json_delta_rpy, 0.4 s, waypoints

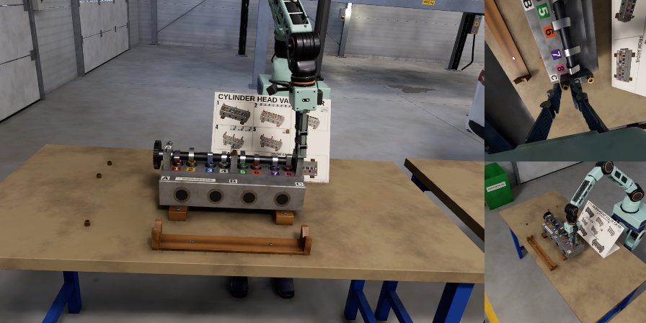R 589 -43 1004, -1 10 -99, -100 2 1, 22. Base. Camera 1587 -289 1387, -92 8 -39, 5 100 7

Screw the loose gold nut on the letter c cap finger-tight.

{"arm": {"position": {"x": -1.2, "y": 0.9, "z": 1.2}, "rotation": {"roll": -1.1, "pitch": -0.1, "yaw": 11.7}}, "base": {"forward": 0.0, "left": -0.2, "turn_left": 0.0}}
